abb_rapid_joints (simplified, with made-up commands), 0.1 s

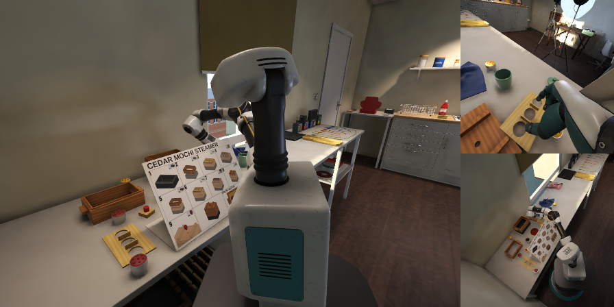R joints -27 123 58 -80 102 -15, 336 -662 1008, -1 -43 -90, -100 5 -2, 35, tips 15 13 125, 15 82 126, 6 44 74, -10 40 66, -21 39 60. Torso joints 248. Base. Camera 33 376 1399, 21 -92 -34, -97 -22 1
MoveAbsJ [-26.9,123.1,57.9,-80.3,102.4,-14.9], v10, fine, tool0;
g_MoveTo 35.2;
Set_thumb [15.2,12.7,125.0];
Set_index [15.0,81.9,126.0];
Set_middle [6.1,43.8,74.2];
Set_ring [-10.1,40.0,66.0];
Set_little [-21.2,38.9,59.8];
Set_torso [247.7];
Set_base [0.0,0.0,0.0];

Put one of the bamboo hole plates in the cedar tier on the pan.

MoveAbsJ [-26.7,118.4,56.3,-78.2,102.2,-10.4], v200, fine, tool0;
g_MoveTo 51.9;
Set_thumb [15.2,1.2,124.6];
Set_index [15.3,92.9,125.5];
Set_middle [6.0,43.5,73.9];
Set_ring [-10.2,40.1,65.6];
Set_little [-20.7,39.0,59.8];
Set_base [-0.2,0.0,0.0];
